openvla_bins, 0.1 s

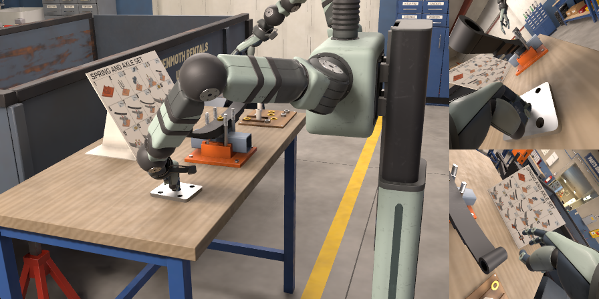R 73 -277 1860, 3 94 34, -100 -1 10, 35, tips 16 52 96, 37 97 97, 4 100 104, -8 35 50. L -124 106 1419, 17 82 55, 0 56 -83, 0, tips 18 -37 68, 14 -41 105, 5 -37 62, -8 -34 56. Base. Camera 1388, -3 -94 -34

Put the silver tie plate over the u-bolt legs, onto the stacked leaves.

128 128 128 128 128 128 108 128 128 128 128 128 128 128 128 128 128 128 128 133 131 120 128 128 128 0 128 128 128 128 128 128 128 128 128 128 128 128 128 128 128
